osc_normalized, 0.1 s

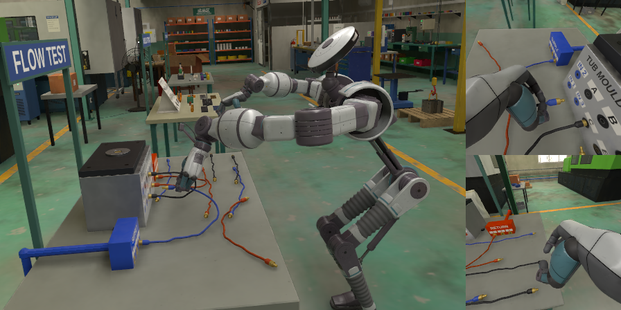R 600 -405 199, 23 50 -84, 91 -42 0, 10, tips 24 37 133, 26 80 135, 9 54 93. L 848 337 102, 52 -23 -82, 3 -96 29, 0, tips 24 -45 134, 28 -64 135, 9 -56 79. Base. Camera 756 1872 667, -7 -96 -28, -99 9 -5

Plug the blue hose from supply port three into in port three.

[0.000, 0.000, 0.000, 0.000, 0.000, 0.000, 0.83, 0.000, 0.000, 0.000, 0.000, 0.000, 0.000, 0.000, 0.000, 0.000, 0.055, 0.004, -0.084, 0.004, 0.002, 0.011, 0.99, 0.000, 0.000, 0.000, 0.000, 0.000, 0.000, 0.000, 0.000, 0.000, 0.000, 0.000, 0.000]
